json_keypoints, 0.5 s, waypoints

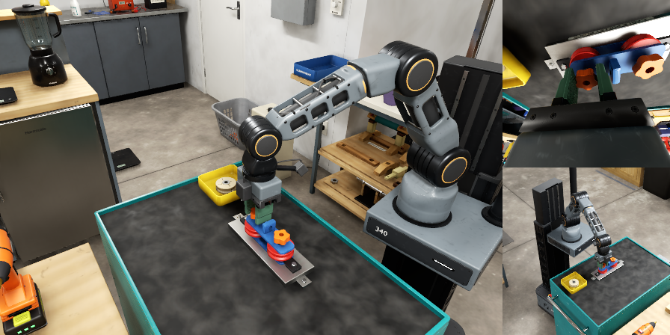R 521 -199 74, 1 0 -100, 20 98 0, 32. Base. Camera 975 249 598, -59 -61 -54, -72 69 0
{"arm": {"points": [520.6, -199.1, 194.5, 515.9, -224.8, 74.5, 526.6, -173.9, 74.5]}, "base": [0.0, 0.0, 0.000]}

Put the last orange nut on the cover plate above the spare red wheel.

{"arm": {"points": [521.7, -197.9, 192.5, 512.9, -200.3, 72.4, 532.4, -195.5, 72.6]}}
